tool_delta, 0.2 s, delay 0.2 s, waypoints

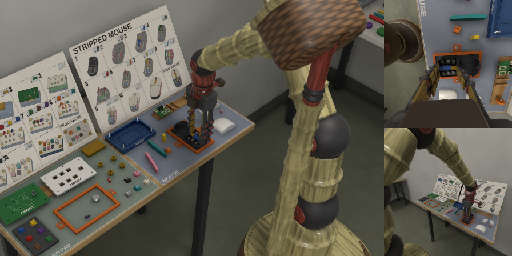R 95 1284 1409, 0 100 0, -71 0 71, 48. Base. Camera 1327, 4 67 74, 100 -6 0

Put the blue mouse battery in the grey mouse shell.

R500500500500500500504
